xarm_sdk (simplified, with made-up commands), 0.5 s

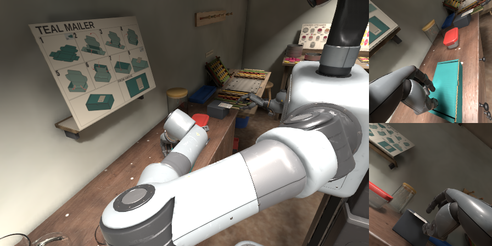R 353 -611 94, 84 4 -54, 54 0 84, 13, tips 17 26 123, 25 67 125, 6 44 75, -13 40 67. L 464 33 141, 1 1 -100, -74 67 0, 16, tips 17 -30 124, 25 -63 124, 6 -63 124, -14 -64 121. Base. Camera 155 559 626, 39 -78 -49, -90 -43 -4
right.set_servo_cartesian([353.1, -610.8, 93.7, 122.4, -1.1, 92.2])
right.set_gripper_position(115)
right.move_thumb(16.6, 26.0, 123.3)
right.move_index(25.3, 67.0, 124.5)
right.move_middle(5.6, 43.9, 74.9)
right.move_ring(-13.1, 40.3, 66.9)
left.set_servo_cartesian([463.9, 33.1, 141.1, -180.0, 0.9, -132.4])
left.set_gripper_position(144)
left.move_thumb(17.1, -30.3, 124.0)
left.move_index(25.0, -62.9, 124.5)
left.move_middle(5.6, -63.3, 124.3)
left.move_ring(-14.1, -63.7, 121.2)
base.move(0.0, 0.0, 0.0)

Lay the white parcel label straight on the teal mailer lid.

right.set_servo_cartesian([378.1, -610.2, 83.3, 122.4, -1.1, 92.2])
right.set_gripper_position(117)
right.move_thumb(16.5, 25.8, 123.3)
right.move_index(24.9, 67.1, 124.5)
right.move_middle(5.6, 43.9, 74.5)
right.move_ring(-13.1, 40.3, 67.0)
left.set_servo_cartesian([464.0, 33.0, 140.9, -180.0, 0.9, -132.4])
left.set_gripper_position(146)
left.move_thumb(16.6, -29.6, 123.7)
left.move_index(24.8, -62.4, 124.7)
left.move_middle(5.6, -62.9, 124.4)
left.move_ring(-14.6, -64.3, 121.3)
